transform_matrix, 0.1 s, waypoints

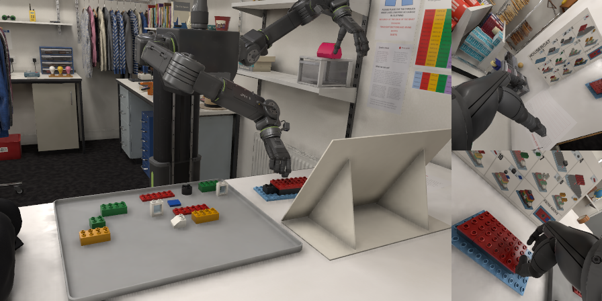R 538 -3 57, 0 0 -100, 97 -24 0, 14, tips 14 21 90, 14 58 91, 5 36 62, -8 34 56, -18 33 50. L 499 299 424, 0 0 -100, -100 0 0, 81, tips 13 10 103, 18 -89 104, 3 -89 105, -11 -90 102, -24 -88 86. Base. Camera 1326 -808 471, -76 58 -29, 59 81 5
right matrix: 0.236 0.972 -0.003 0.538 0.972 -0.236 -0.003 -0.003 -0.004 -0.002 -1.000 0.057; gripper: 0.014; thumb: 0.014 0.021 0.090; index: 0.014 0.058 0.091; middle: 0.005 0.036 0.062; ring: -0.008 0.034 0.056; little: -0.018 0.033 0.050
left matrix: 0.002 -1.000 0.000 0.499 -1.000 -0.002 -0.001 0.299 0.001 0.000 -1.000 0.424; gripper: 0.081; thumb: 0.013 0.010 0.103; index: 0.018 -0.089 0.104; middle: 0.003 -0.089 0.105; ring: -0.011 -0.090 0.102; little: -0.024 -0.088 0.086
base: 0.000 0.000 0.000

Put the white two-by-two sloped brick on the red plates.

right matrix: 0.233 0.972 -0.007 0.537 0.972 -0.233 -0.005 -0.002 -0.007 -0.006 -1.000 0.056; gripper: 0.015; thumb: 0.014 0.019 0.094; index: 0.014 0.061 0.096; middle: 0.005 0.036 0.066; ring: -0.008 0.034 0.055
left matrix: 0.002 -1.000 0.002 0.500 -1.000 -0.002 0.000 0.299 0.000 -0.002 -1.000 0.424
